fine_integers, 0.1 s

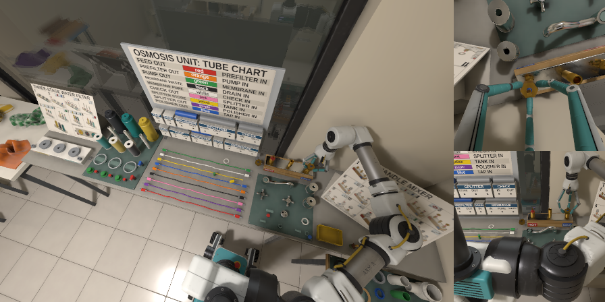R 660 -244 86, 3 0 -100, 63 78 2, 34, tips 0 -23 199, 21 11 200, -20 12 200. Base. Camera 102 16 971, 47 19 -86, 36 -93 -1
65964,-24391,8572,10379,29413,184,3408,0,-2336,19917,2120,1071,19962,-1974,1219,19980,0,0,0

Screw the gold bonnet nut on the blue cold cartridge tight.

65930,-24443,8543,4757,30777,105,3936,0,-2685,19916,2419,1321,19962,-2375,1421,19979,-10,12,0
